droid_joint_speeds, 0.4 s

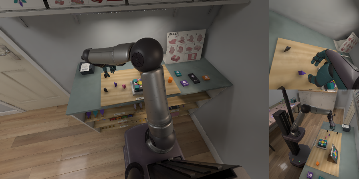R joints -16 33 26 81 -51 71 89, 558 219 977, -12 -5 -99, 82 -57 -7, 34, tips 15 22 124, 24 72 126, 6 71 125, -10 40 66, -21 39 59. Torso joints 611. Base. Head -12 54. Camera 13 140 1487, 57 -12 -81, -20 -98 0

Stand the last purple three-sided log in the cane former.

[0.09, 0.07, 0.09, -0.06, 0.11, 0.06, -0.50, 0.64, 0.000, 0.000, 0.000, 0.000, 0.000, 0.000, 0.000, 0.000, 0.000, 0.000, 0.000, 0.000, 0.000, 0.000, 0.000, 0.000, 0.000, 0.000, 0.000, 0.00, 0.00]
